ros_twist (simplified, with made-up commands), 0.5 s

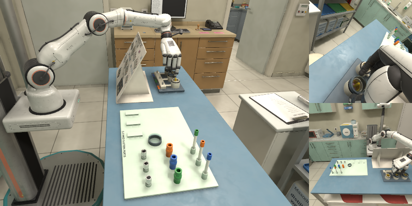R 746 172 75, 0 0 -100, 17 -99 0, 37, tips 21 26 177, 21 107 178, 9 62 104, -14 57 89, -30 56 82. Base. Camera 440 -939 541, 15 84 -52, 99 -16 4

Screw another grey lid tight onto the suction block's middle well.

twist: {linear: {x: 0.000, y: -0.001, z: -0.002}, angular: {x: -0.01, y: 0.02, z: 1.32}}
gripper: {position: 0.037}
thumb: {thumb_x: 0.000, thumb_y: 0.000, thumb_z: 0.000}
index: {index_x: 0.000, index_y: 0.000, index_z: 0.000}
middle: {middle_x: 0.000, middle_y: 0.000, middle_z: 0.003}
ring: {ring_x: 0.000, ring_y: -0.001, ring_z: 0.008}
little: {little_x: 0.000, little_y: -0.001, little_z: 0.002}
cmd_vel: {linear: {x: 0.000, y: 0.000}, angular: {z: 0.000}}
